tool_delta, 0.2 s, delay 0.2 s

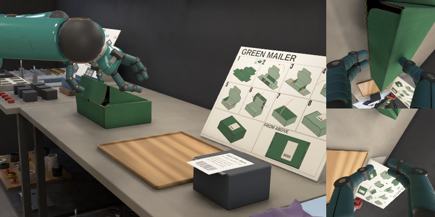R -68 222 1281, 71 62 34, 23 -66 72, 28, tips 0 -23 146, 12 22 146, -12 22 146. L -251 267 1486, 43 90 -11, 80 -32 50, 62, tips 0 46 144, 12 -34 147, -12 -32 147. Base. Camera 385, 0 23 97, 100 -1 0

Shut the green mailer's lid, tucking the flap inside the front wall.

R499501502500500500501t500500499i500501500m500500500 L507482526527502493477t500485501i500500500m500499500 B500500500
